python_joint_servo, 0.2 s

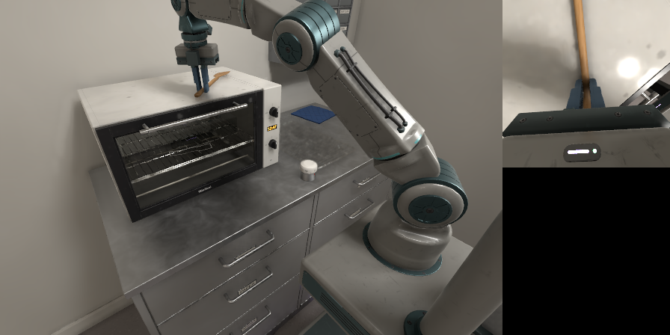R joints -31 41 -30 48 15 92 55, 655 182 1233, 6 -6 -100, -72 -70 0, 11. Torso joints 574. Camera -58 503 1444, 69 -48 -55, -58 -81 -2
arm.servo_j([-0.549, 0.710, -0.516, 0.845, 0.254, 1.599, 0.963])
arm.gripper.move(0.011)
torso.move(0.574)

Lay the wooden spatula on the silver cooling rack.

arm.servo_j([-0.550, 0.713, -0.515, 0.847, 0.254, 1.596, 0.964])
arm.gripper.move(0.000)
